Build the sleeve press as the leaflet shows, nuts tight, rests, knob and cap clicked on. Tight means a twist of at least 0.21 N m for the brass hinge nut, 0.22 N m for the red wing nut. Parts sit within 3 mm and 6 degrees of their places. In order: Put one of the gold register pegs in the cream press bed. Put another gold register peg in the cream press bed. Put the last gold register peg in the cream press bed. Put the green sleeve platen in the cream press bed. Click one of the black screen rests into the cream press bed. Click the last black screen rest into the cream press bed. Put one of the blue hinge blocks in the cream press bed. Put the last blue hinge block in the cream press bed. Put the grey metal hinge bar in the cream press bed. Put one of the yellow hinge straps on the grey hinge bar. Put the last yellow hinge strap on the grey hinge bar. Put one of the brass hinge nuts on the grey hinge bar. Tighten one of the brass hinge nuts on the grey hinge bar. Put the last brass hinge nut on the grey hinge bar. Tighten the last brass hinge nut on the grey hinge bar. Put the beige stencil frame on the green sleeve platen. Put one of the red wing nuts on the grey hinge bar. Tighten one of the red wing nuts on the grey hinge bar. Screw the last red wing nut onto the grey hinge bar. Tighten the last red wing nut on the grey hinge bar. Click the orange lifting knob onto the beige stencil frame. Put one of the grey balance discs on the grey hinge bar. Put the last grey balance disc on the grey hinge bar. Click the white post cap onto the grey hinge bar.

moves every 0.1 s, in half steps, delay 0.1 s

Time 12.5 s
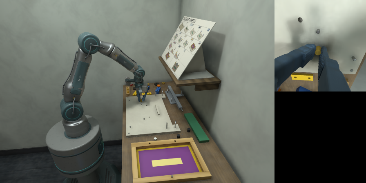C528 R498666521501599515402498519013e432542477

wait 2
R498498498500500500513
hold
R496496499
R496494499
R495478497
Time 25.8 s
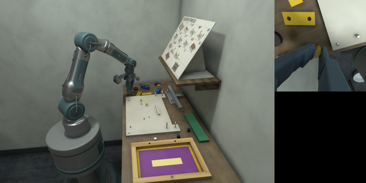C528 R475659546488599509444500417012e425543488

R550492383497534500500
R550494382497532500500
R552494381497532500500
R551498381497530500500
R552498382497528500500
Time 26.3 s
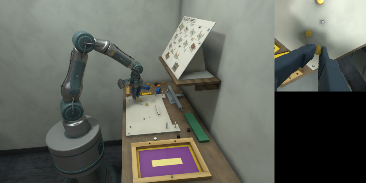C528 R489658516490599511422499437012e426539475

R551498382498528499500
R553500382498526499500
R552502382498526499500
R551504385497524501500
R546502396497520501500
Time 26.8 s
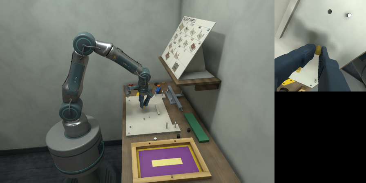C528 R503659486493599513409499458012e430540464

R539504414498516499500
R525510447496510499500
R511516474
hold
R500502500
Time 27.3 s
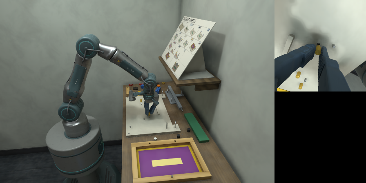C528 R510662470493599512406498467012e437542458

hold
hold
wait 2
R500500500
R500502500
R500504500
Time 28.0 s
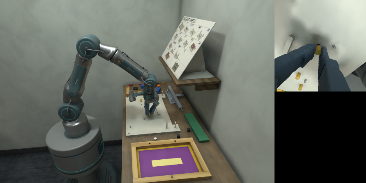C528 R511662470494599512406498467012e437543458

R498506499
R498510499
R498510499
R498510499
R498508499
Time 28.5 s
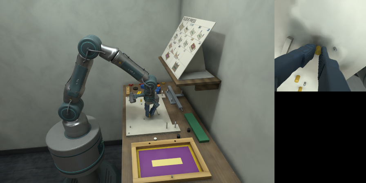C528 R511665470493599512406498467012e438543459

R498508499
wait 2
R498500499500500500513
R498498499
hold
R496496499
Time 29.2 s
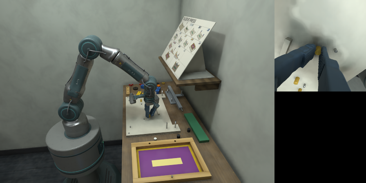C528 R511666470494599512406498467013e439544458

R497480497
R498464493502502501500
R506456481508506500500
R517462465515510500540
R532462441522516502500
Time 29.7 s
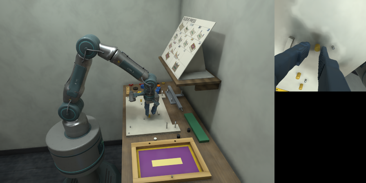C528 R512659467494598516405499469026e437542456

R547458422528518504500
R561456411528520503500
R570460414526518502500
R579468425522514501500
R587478437518512501500
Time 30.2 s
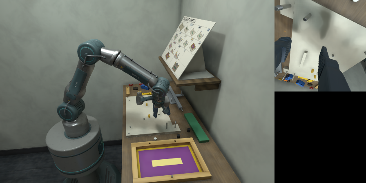C528 R524650449495593537401501483066e444547444

R594492455514508503500
R598504470510506502500
R601516486506504501500
R599526498504502500500
R593534510
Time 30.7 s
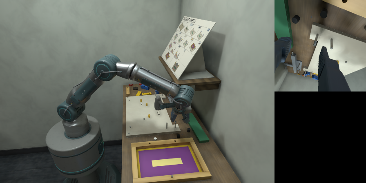C528 R551650437495587549400500490066e468571433

R587538517502502500500
R577538522
R567536522
R549526520
R531518515
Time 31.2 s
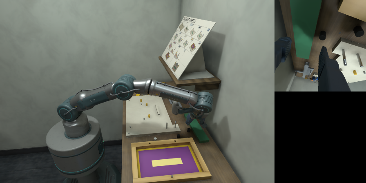C528 R571659441495587550400499491066e483596432

R514508507502502498500
hold
hold
R496496504
hold
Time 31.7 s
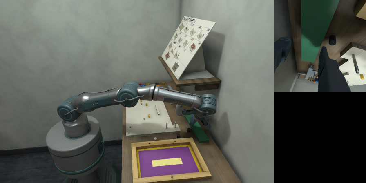C528 R575661442496586550400500491066e485600432

hold
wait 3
R496496504
hold
hold
hold
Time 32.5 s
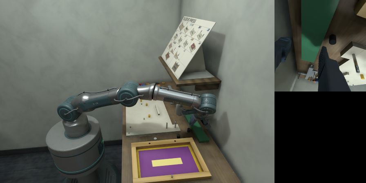C528 R574661442496586551400500491066e485599432

R493516514498498500500
R490534521
R490538525
R494528520
R499514514
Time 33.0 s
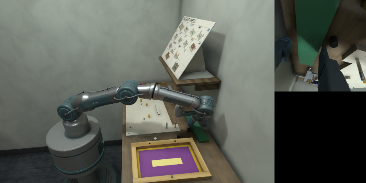C528 R573668446495587550400500490066e484597435

R502506506
hold
hold
hold
R496496502498500498480
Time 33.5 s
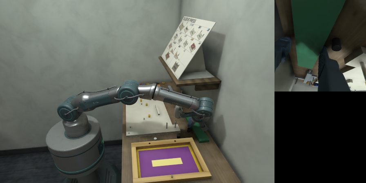C528 R574669447495587550400500490066e485598435

hold
R498496504500500500500
hold
hold
hold
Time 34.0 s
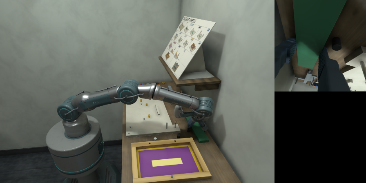C528 R574669447496587549400500491054e485598435

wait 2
R496484500
R492466495502498500500
R481444482506496498500
R464432471510494499500
R445432472510494499500
